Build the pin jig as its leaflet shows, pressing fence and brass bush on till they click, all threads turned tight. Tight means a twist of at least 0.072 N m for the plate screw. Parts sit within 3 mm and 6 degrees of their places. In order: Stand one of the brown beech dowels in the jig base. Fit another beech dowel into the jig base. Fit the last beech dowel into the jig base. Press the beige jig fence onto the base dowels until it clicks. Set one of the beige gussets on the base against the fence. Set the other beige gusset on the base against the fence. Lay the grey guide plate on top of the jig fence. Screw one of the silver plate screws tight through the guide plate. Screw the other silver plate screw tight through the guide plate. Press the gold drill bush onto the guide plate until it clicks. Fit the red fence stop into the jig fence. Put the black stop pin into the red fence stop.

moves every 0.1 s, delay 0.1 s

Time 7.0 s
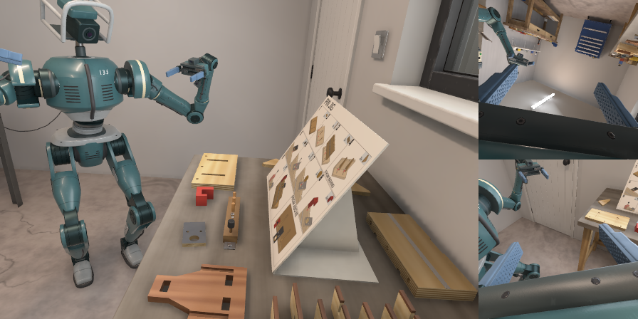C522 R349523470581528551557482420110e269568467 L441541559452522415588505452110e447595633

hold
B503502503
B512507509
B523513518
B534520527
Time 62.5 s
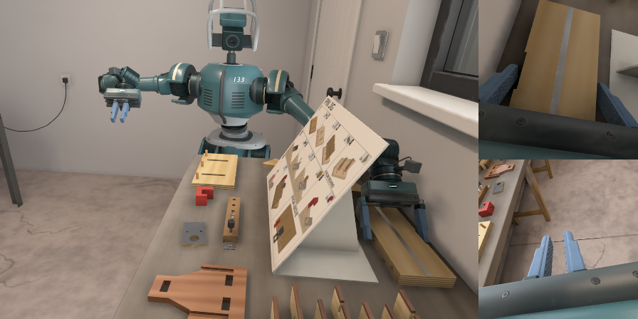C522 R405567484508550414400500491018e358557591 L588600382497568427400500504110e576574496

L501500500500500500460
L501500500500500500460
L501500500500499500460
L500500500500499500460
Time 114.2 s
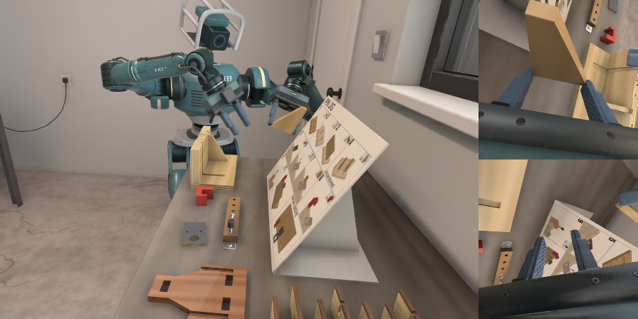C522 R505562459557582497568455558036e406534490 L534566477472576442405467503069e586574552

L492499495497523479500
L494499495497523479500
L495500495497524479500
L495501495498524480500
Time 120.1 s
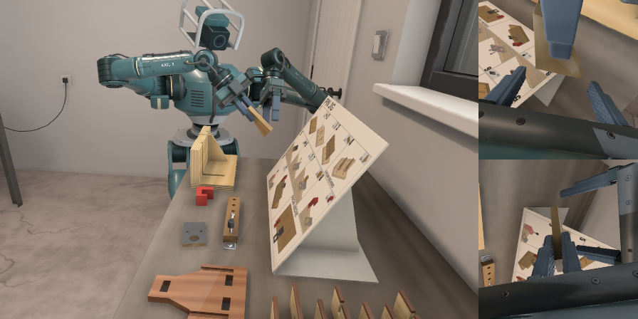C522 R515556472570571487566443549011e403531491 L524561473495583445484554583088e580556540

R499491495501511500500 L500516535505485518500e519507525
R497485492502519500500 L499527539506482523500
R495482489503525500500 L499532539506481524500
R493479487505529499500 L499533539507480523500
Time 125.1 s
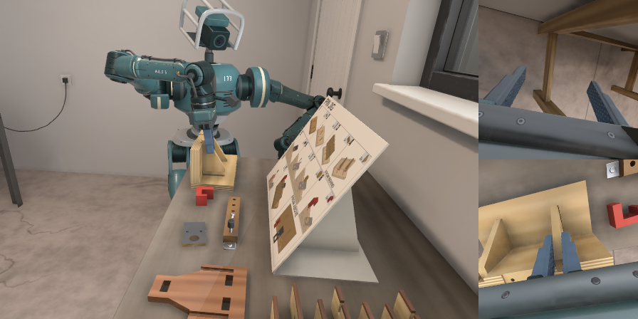C522 R484580454516599500497501400011e409528491 L564655539521586454486457411088e598574614

R499510500
R500509500
R500508500
hold
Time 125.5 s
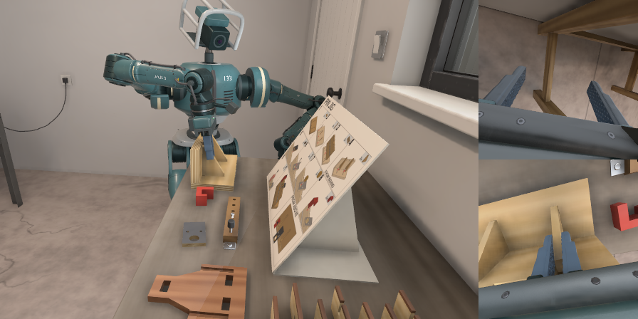C522 R483583454516599500497501400011e409529491 L564655539521586454486456411088e598574614

hold
R500504500
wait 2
R500503500
R500502500500500501519
R500501500
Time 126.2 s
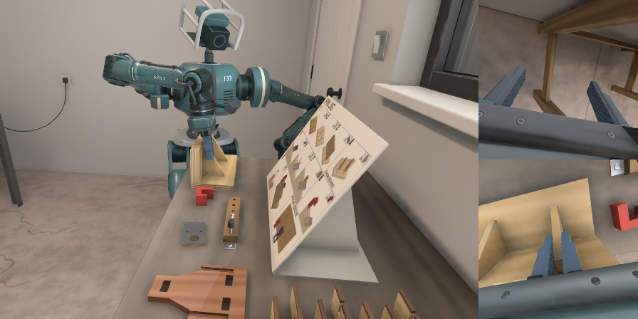C522 R483583454517599500497501400011e408529491 L564655539521586454486456411088e597574614

hold
hold
hold
hold
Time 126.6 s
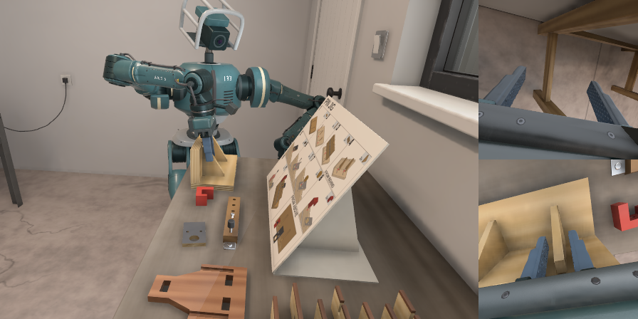C522 R483584454516599500497501400030e408529491 L564655539521586454486456411088e598574614

R499488500
R498476500
R496469501499499500500
R491468503497497500500
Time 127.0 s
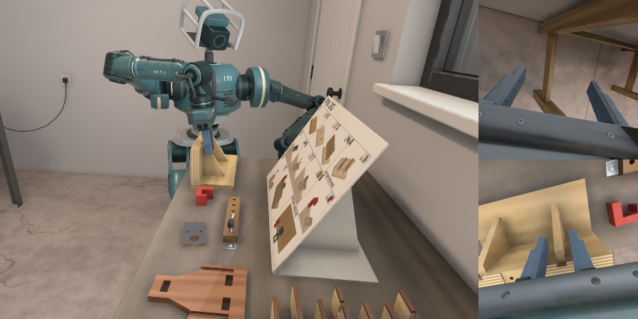C522 R483577454516599500497500400030e408527491 L564655539521586454486456411088e598574614

R476469507493491500500e474482510
R462472512489485501500e457482514
R453474515486483502500
R450477517485482502500
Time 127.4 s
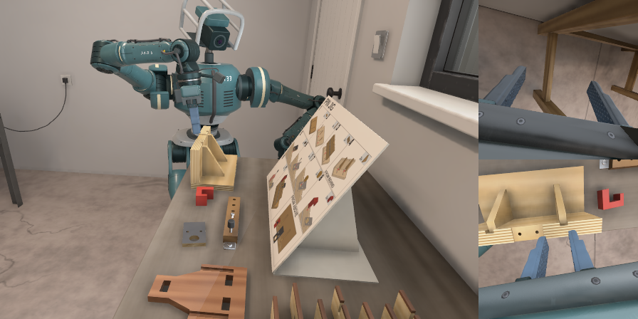C522 R470564459516598489513487402030e398520496 L564655538521586454486456411088e598574614

R448482518486481504500
R446487518486481505500
R445493518485482506500
R444498519485482507500
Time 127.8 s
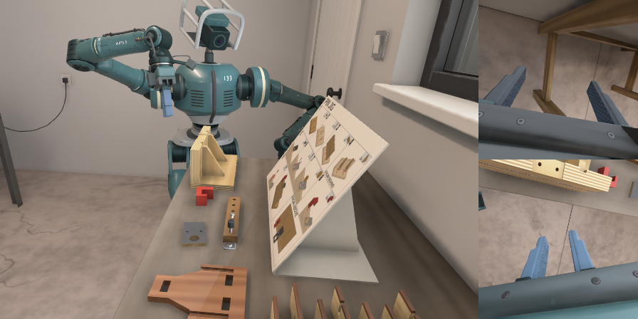C522 R445556468515594469544465417030e368523510 L564655538521586454486456411088e597574614

R446504518486483507500
R451509516487485507500
R461510513490488507500
R473508510493491506500
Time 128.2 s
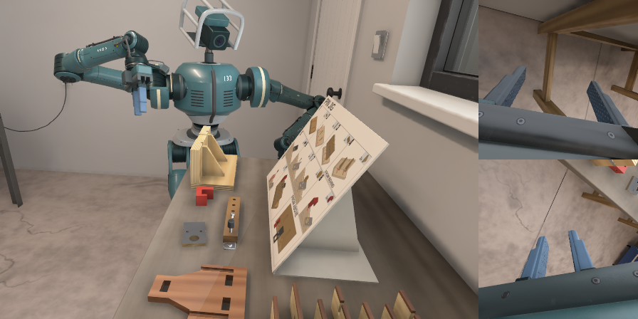C522 R424559476514588454564457437030e350536525 L564655539521586454486456411088e597574614

R486505505
R495502501499499501500
hold
hold
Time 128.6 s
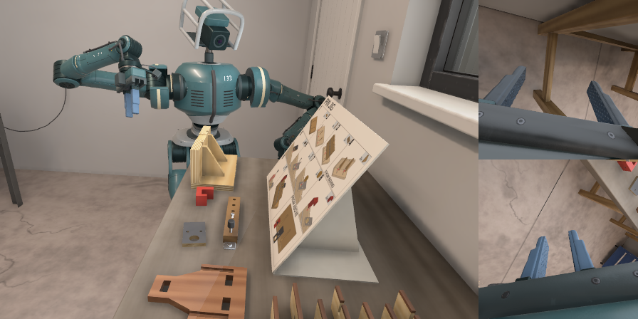C522 R420560478513586451568456441030e347539529 L564655539521586455486457411088e597574614

hold
R500497500e500495501 L500497500
R500493500e500490501 L500493500e499495501
R500488500e500486501 L500488500e499490501
R500483500e500483500 L501483500e500483500
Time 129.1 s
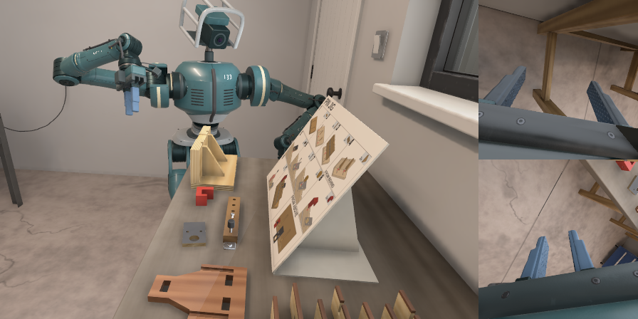C522 R420558478513587452568457441030e347537529 L563653538521587454487456411088e597573614

R499478500e500479499 L505476500e501475500
R499501499 L499500499500500500500
hold
hold
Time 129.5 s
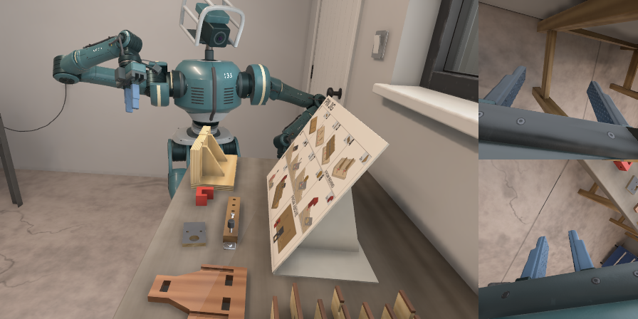C522 R421557478513586452568457441030e347536529 L562652538520587454487456411088e597572614

hold
L500500500
hold
B500498501
B500497503
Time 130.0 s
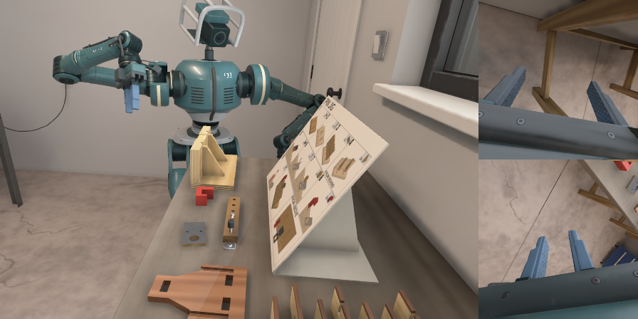C522 R421557478513587452568457441030e347536529 L562652538520587454487456411088e597572614

B499496505
B499495507
B499493508
B499492509
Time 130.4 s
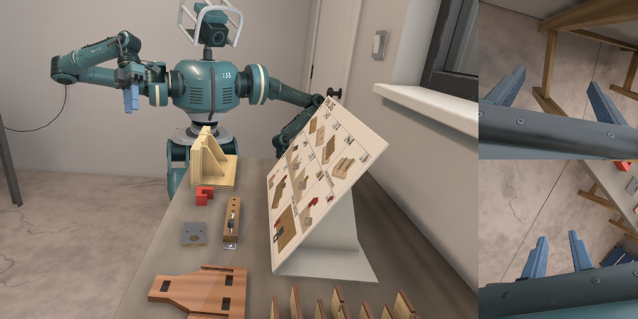C522 R420557476514587452569457442030e346536526 L561652540521587455489456411088e594572616

B498491511
B498489513
B498488514
B499487515
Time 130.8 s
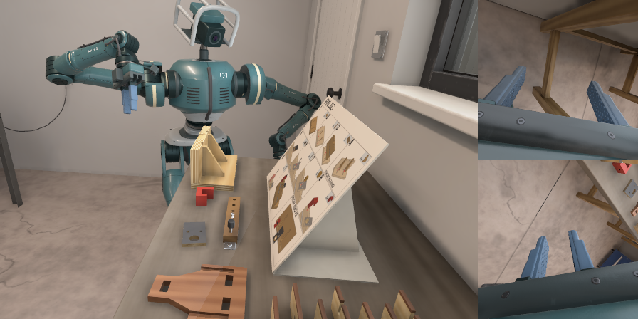C522 R420557475516587452571457445030e345536523 L559652543522587455492456411088e590572619

B498485517
B498484518
R499500500 B498483520
B498482521
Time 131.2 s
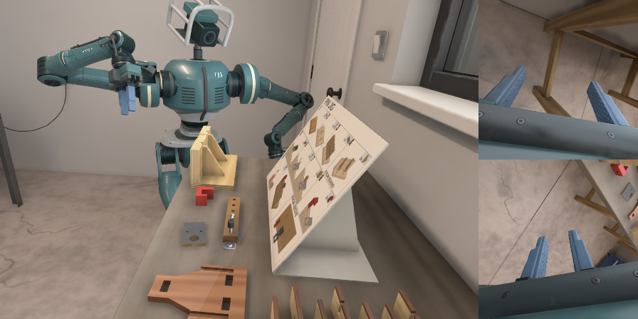C522 R420557471518587453574457448030e342536516 L554652546525587457496456410088e582572625

B497480523
B497479524
B497478526
B498477527
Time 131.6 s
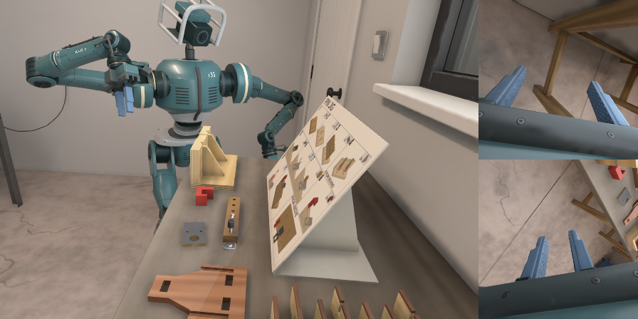C522 R420557467521587455577457454030e339536506 L549652551528587458503456410088e571572631

B497476528
B497474529
B497473531
B497472532
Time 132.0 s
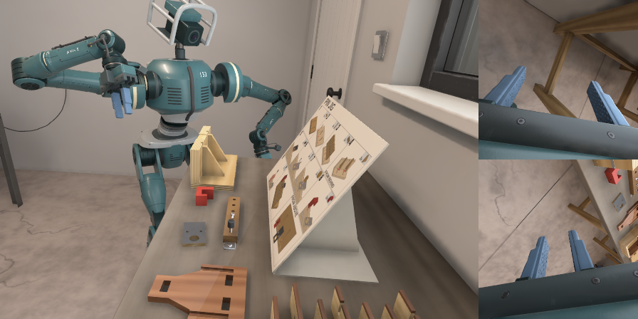C522 R420557461525587457581457461030e336536494 L541652557531587461511456411088e557572638

B497472533
B496471534
B496470535
B496468536
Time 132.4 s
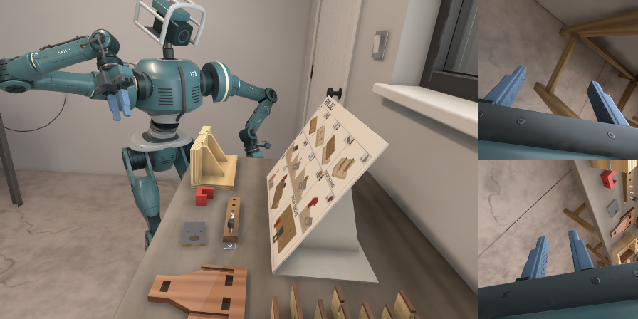C522 R421557454530587460585457471030e334536475 L530652563536587465521456413088e535572647

B497467538
B497467539
B496467539
B496466540
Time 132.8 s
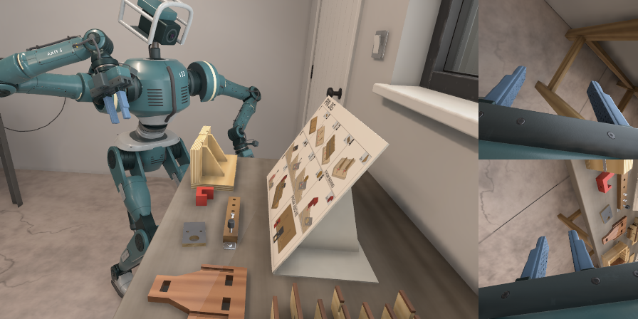C522 R423557448534587463588457479030e334536462 L521652568539587469530456415088e519572650

B496464541
B496463542
B496463542
B496463543
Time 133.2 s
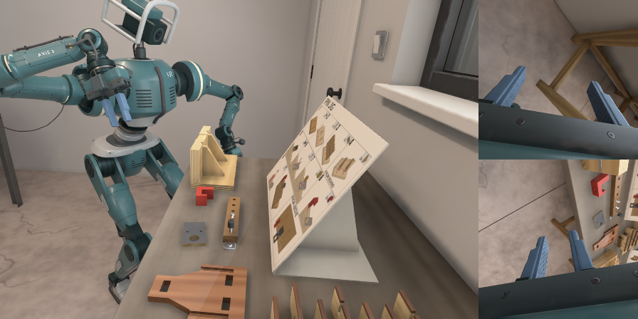C522 R426557441539587468590457491030e336536443 L507652572543587474540456420088e495572654

B496462544
B496462545
B496461545
B496461545
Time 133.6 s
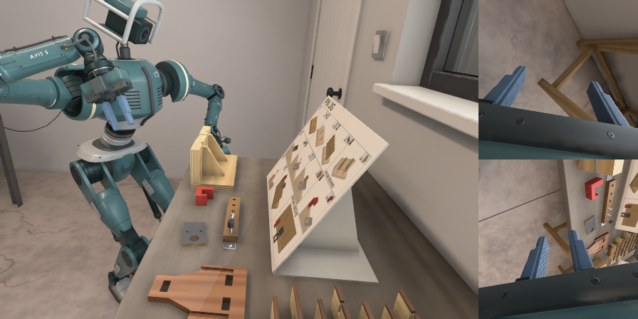C522 R431557433543587474590457505030e342536419 L491652575546587481552456427088e464572653

B496460546
B496460546
B496459547
B495459547
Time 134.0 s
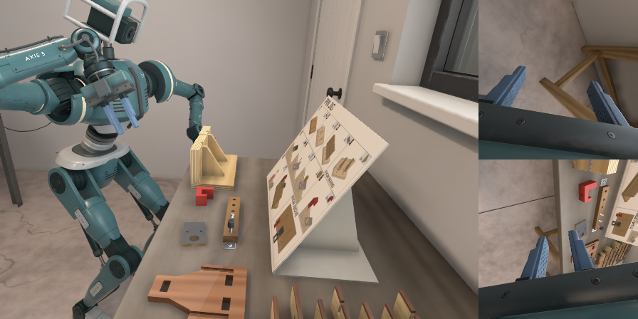C522 R436557426546587480589457516030e348536404 L478652575548587487561456434088e445572650

B495459547
B496459547
B496459548
B496459548
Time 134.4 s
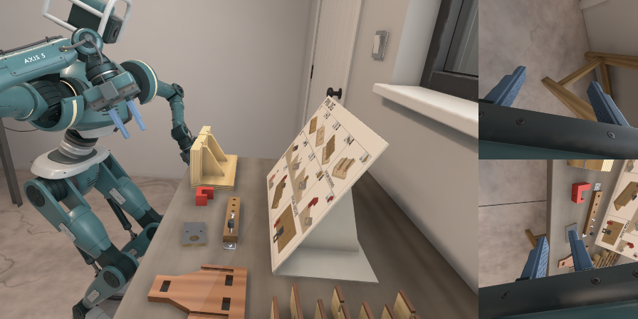C522 R442557420548587487586457528030e359536386 L463652573550587494570456443088e418572643

B496459548
B496459548
B496459548
B495459547
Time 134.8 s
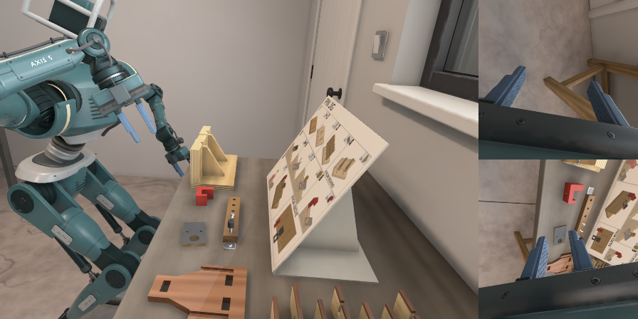C522 R451557414550587495580457542030e376536365 L446652569550587502578456456088e388572629

B495459547
B496459547
B496459547
B496460546
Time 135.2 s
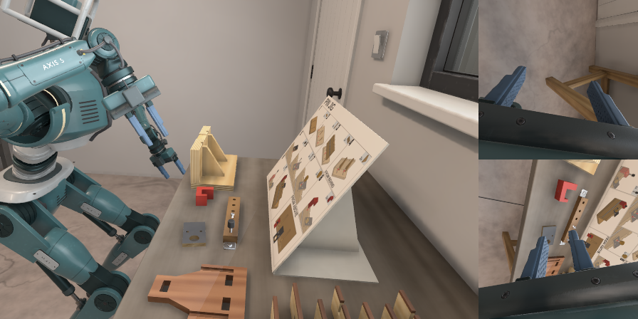C522 R459557410550587502573457553030e392536351 L431652562549587509584456467088e365572613

B496460546
B496461546
B496461545
B496461545
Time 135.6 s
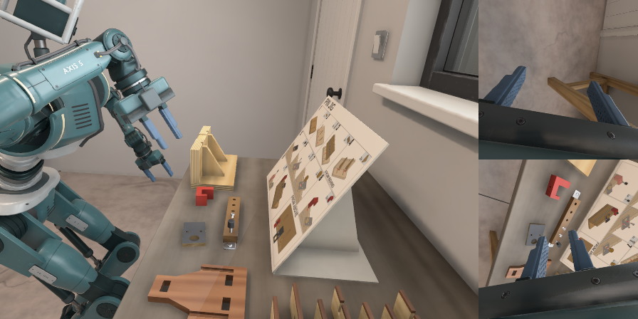C522 R466557408549587508566457562030e405536342 L420652556548587515587456478088e351572600

B496462544
B496463543
B496463542
B496464542
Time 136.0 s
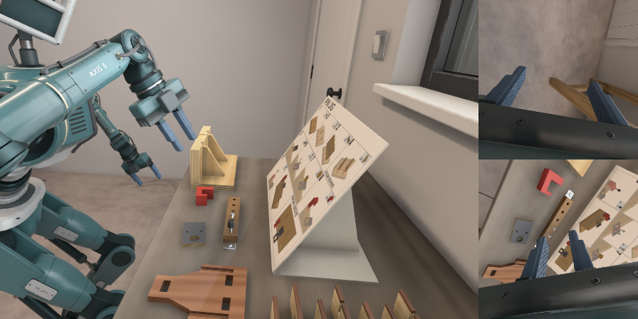C522 R475557406548587515556457571030e427536331 L408652545545587522589456491088e331572576

B496465541
B496465540
B496466539
B496467539
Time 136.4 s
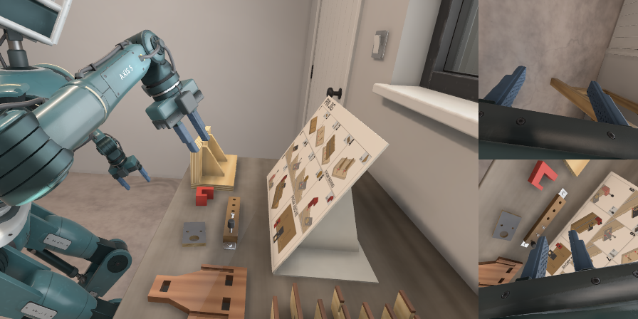C522 R482557406546587521548457576030e440536326 L400652537542587527590456501088e321572562

B496468538
B497468536
B497469535
B497470534
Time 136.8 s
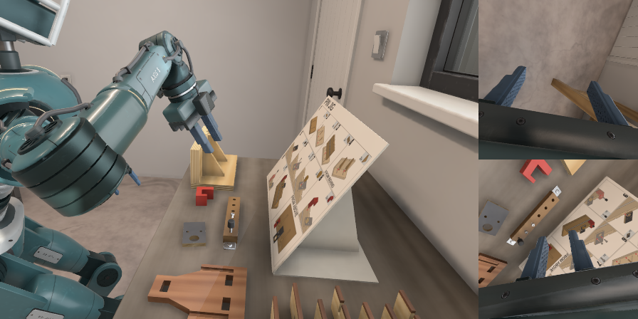C522 R489557406543587526539457581030e457536322 L393652527539587532589456511088e311572542

B496472533
B496473532
B497473531
B497474530
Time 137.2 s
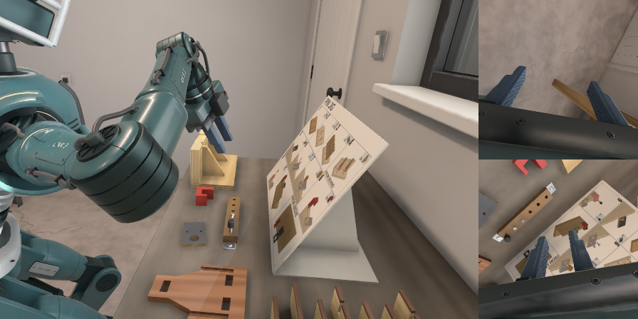C522 R495557407540587530530457585030e472536321 L387652518535587535587456520088e304572525

B497476528
B497477527
B498478526
B498479524
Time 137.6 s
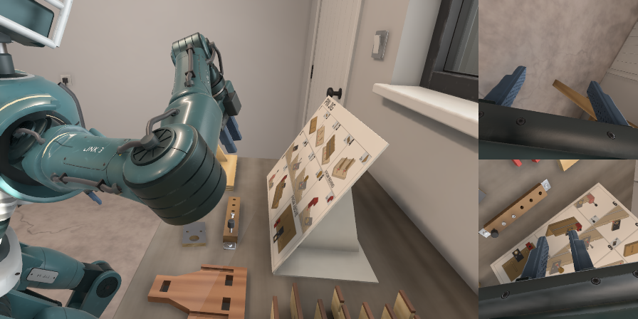C522 R500557409538587533523457587030e485536320 L383652509532587538585456528088e300572509

B497480523
B497481522
B498483520
B498484518
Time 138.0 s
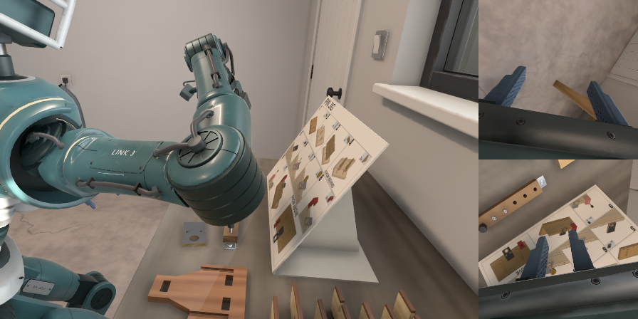C522 R504557410535587536517457589030e496536321 L380652502529587540583456534088e298572496

B498486517
B498487516
B498488514
B499489512
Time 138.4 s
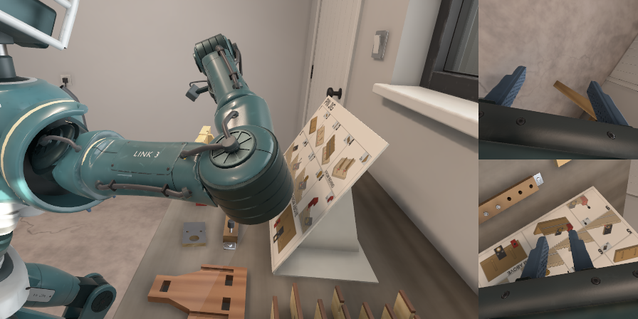C522 R508557412533587538512457589030e505536322 L379652497527587542581456538088e296572484

B499490511
B499492509
B499493508
B499495506
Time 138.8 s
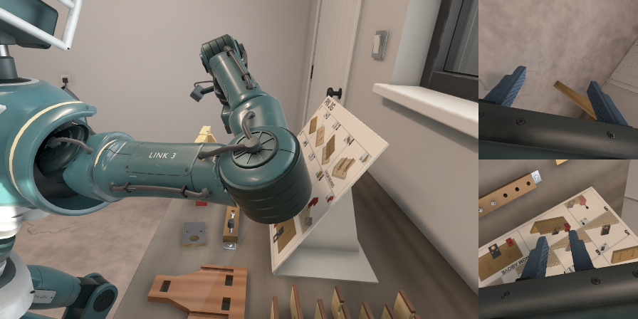C522 R509557412532587539509457590030e508536323 L378652494526587543580456540088e296572480

B499496505
hold
B500499501
hold
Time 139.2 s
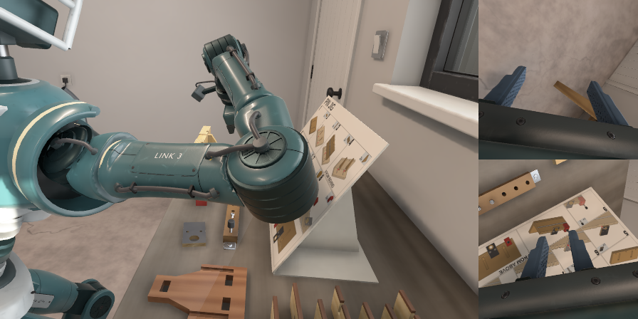C522 R510557413532587539508457590030e510536323 L378652493525587543580456541088e296572477

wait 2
R500498500 L500498500
R500494500e500494500 L500494500e500494500
R500489500e500488500 L500489500e500489500
R500484500e500483500 L500484500e500484500
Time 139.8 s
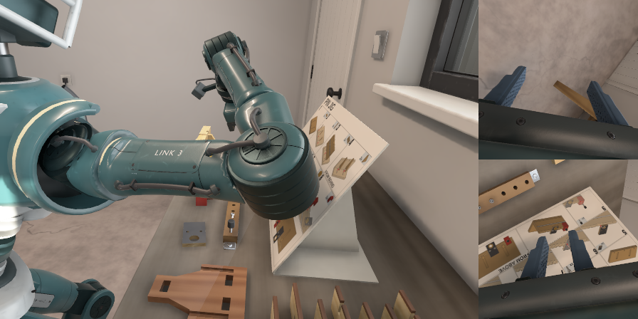C522 R510555413532587539508457590030e510535323 L378650493525587543580456541088e296571477

R500480500e500481500 L500480500e500480500
R500475500e500478501 L500475500e500476501
R500476500e500478501 L500476500e500477501
R500479500e500480500 L500479500e500479500
